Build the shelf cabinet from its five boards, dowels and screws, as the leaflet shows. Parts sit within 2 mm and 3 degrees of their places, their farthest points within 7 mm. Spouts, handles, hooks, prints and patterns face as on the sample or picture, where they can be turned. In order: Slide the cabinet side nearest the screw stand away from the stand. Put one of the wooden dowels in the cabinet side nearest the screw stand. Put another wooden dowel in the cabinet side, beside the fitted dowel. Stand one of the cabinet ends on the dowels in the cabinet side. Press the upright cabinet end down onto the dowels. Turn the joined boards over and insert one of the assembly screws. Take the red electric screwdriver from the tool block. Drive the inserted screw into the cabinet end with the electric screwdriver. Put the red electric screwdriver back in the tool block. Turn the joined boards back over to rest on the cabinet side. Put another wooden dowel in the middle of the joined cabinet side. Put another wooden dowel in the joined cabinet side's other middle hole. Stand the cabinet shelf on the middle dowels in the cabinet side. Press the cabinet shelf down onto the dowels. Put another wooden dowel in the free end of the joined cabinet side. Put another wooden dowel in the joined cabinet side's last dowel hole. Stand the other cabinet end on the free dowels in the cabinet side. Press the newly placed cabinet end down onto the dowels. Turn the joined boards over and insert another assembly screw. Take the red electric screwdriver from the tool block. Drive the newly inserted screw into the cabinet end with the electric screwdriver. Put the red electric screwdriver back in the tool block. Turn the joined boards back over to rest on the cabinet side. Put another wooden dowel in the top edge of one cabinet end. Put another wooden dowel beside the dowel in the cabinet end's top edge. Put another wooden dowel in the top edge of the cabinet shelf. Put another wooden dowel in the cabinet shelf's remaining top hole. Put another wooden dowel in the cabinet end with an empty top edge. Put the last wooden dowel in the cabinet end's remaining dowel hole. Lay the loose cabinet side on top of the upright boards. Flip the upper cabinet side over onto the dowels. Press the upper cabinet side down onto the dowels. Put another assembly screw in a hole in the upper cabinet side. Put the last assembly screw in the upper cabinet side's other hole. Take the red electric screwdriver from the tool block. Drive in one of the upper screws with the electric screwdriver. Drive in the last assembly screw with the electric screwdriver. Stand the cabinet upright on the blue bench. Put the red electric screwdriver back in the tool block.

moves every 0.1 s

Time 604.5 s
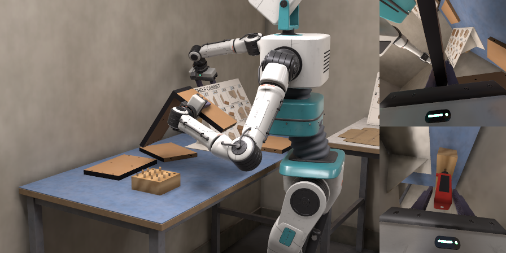C512 R526611936529586541417500556066e571540871 L513589770537502593456588516018e539606653

R500499498 L485474505486499461500e476484497
R497491495 L486475505486499461500e478484497
R494480490 L487476505486499461500e478484498
R490468484e498481496 L487481505486499462500e481485499
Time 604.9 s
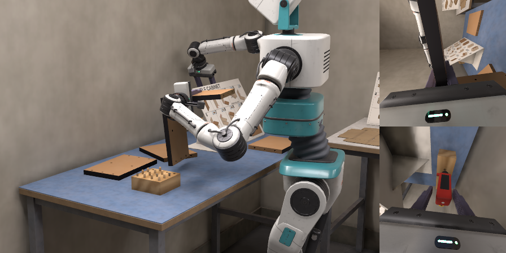C512 R524605933529586542417500556066e572538871 L507580772537501593518598492018e528598652

R488463481e496478494 L486489504486499462500e484487500
R490467484 L486503505486500461500e488491502
R493478489 L486519505486499460500e493496503
R497489495 L487535506485499460500e498502505
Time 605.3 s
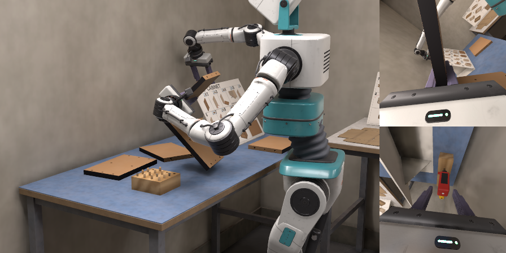C512 R520593927528586542417500556066e570530868 L501584774537500593571565472018e523594653

L487547505485500462500e499506509
L489555504487500466500e500509512
L491557504488499471500
L493553503490499477500
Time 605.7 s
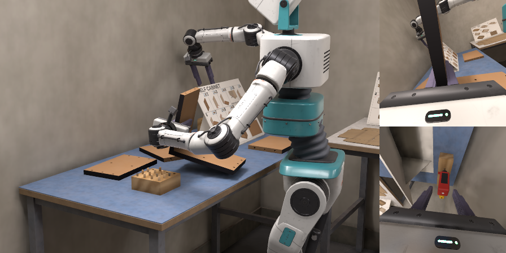C512 R520592926529586541417500556066e570530868 L496609776537500593592517464018e523598658

L495544502493500483500
L497531502495500489500
L499519501497499493500
L500512500
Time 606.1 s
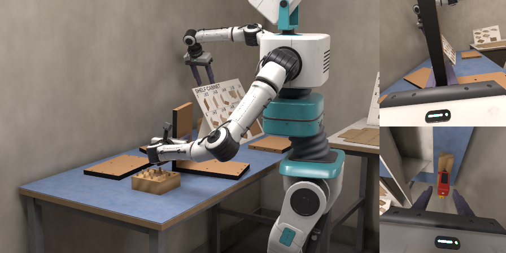C512 R520593927529586541417500556066e570530868 L495622777536500593593503464018e523602664

L500510500499500497538
L500506500
hold
hold
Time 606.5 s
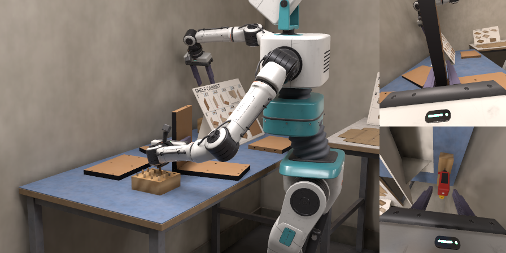C512 R520593927529586541417500556066e570530868 L495624777537500593593500463024e523602665

hold
hold
L500499500
L500492500
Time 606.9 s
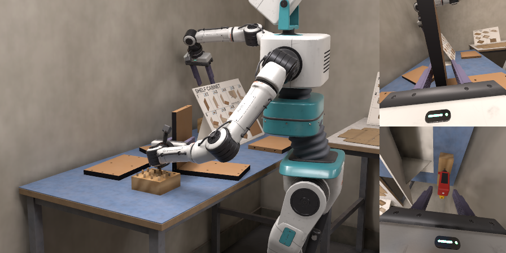C512 R520593926529586541417500556066e570530868 L495624777536499593593500464056e524603665

L500483500
L500471500
L500460500e492485485
L500453500
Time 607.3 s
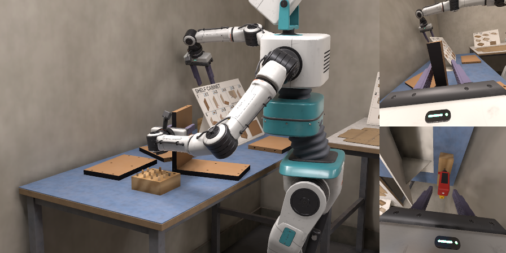C512 R520593926529586541417500556066e570530868 L495609777536500593593500464056e522599661

L500451499
L500453500
L500458500
L500469500
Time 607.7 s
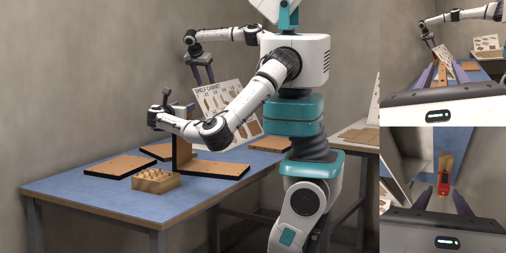C512 R520593926529586541417500556066e570530868 L495591777536500593593500464056e518592656

L500480500
L500491500
L500497500
hold
hold
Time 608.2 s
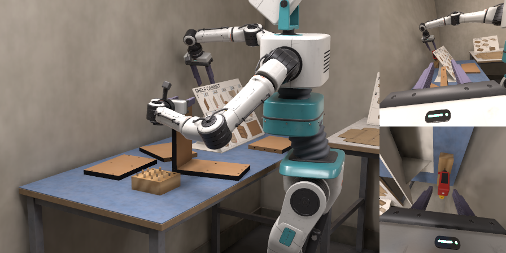C512 R520592926529586541417500556066e570530868 L495586777536500593593500464056e517590655

L496500489500500500462
L491500476
L485500461
L481501450500501502500e510494483
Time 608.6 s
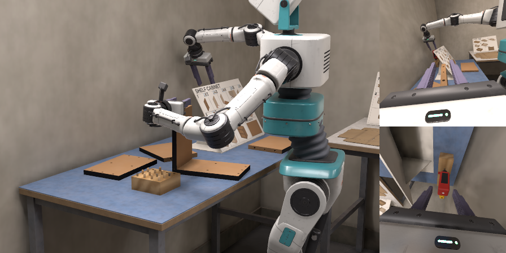C512 R520593927529586541417500556066e570530868 L492586770536500593593500464045e519588650

L481506449499503511500
L484511455498504520500
L488514469498505527500
R500500500 L493516482498506531500
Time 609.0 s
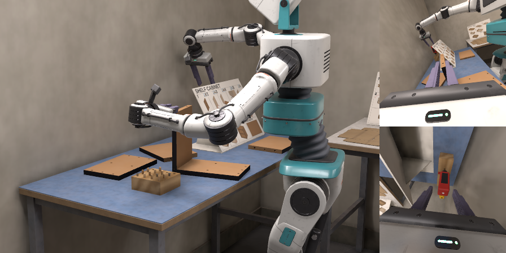C512 R520592926529586541417500556066e570530868 L484590748539512591588524459018e521584645

L497517490497507531500
L498517493497508531500
L497516493497509531500
L497516493497510530500
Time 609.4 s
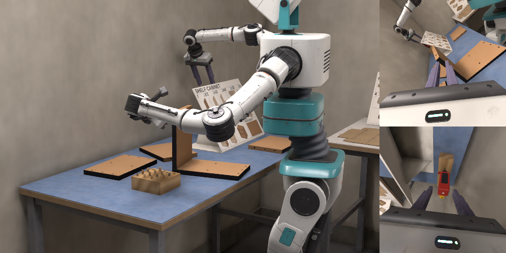C512 R520592926529586541417500556066e570530868 L483597744539531587566556450018e519582645

L497516493497511529500
L497516492497513529500
L497516492497515528500
L497516492496516527500e495493500
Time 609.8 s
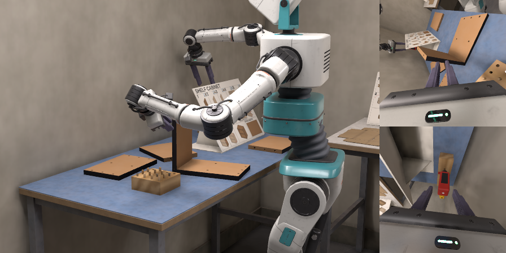C512 R520592926529586541417500556066e570530868 L481605740535554577519576438018e518580645

L497516492496517526500
L497515491496518525500
L497515491495519525500
L497515491495521524500
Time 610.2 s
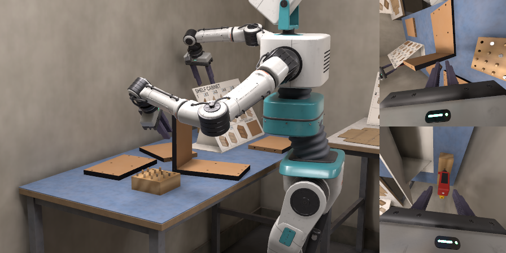C512 R520592926529586541417500556066e570530868 L480612736529571563472570434018e516578646

L497515491494522522500
L496515491493522521500
L496515491493523520500e493492503
L497514491493525518500
